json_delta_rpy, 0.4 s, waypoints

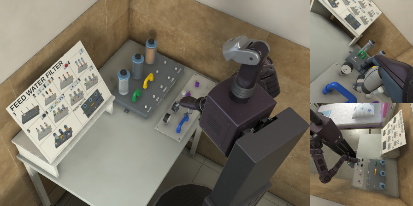R 333 -62 103, 22 10 -97, 88 40 24, 30, tips 12 18 104, 20 60 105, 5 61 105, -8 34 55, -18 32 50. Base. Camera -347 673 1475, 46 -39 -80, -57 -82 7

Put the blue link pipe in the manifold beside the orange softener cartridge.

{"arm": {"position": {"x": -18.3, "y": -6.7, "z": -17.4}, "rotation": {"roll": 0.7, "pitch": -0.8, "yaw": 0.5}, "thumb": {"thumb_x": 0.1, "thumb_y": 0.0, "thumb_z": 0.0}, "index": {"index_x": -0.3, "index_y": -0.3, "index_z": -0.1}, "middle": {"middle_x": -0.1, "middle_y": -0.5, "middle_z": 0.0}, "ring": {"ring_x": 0.0, "ring_y": 0.0, "ring_z": 0.2}, "little": {"little_x": -0.1, "little_y": 0.1, "little_z": 0.6}}, "base": {"forward": 0.0, "left": -0.1, "turn_left": 0.0}}
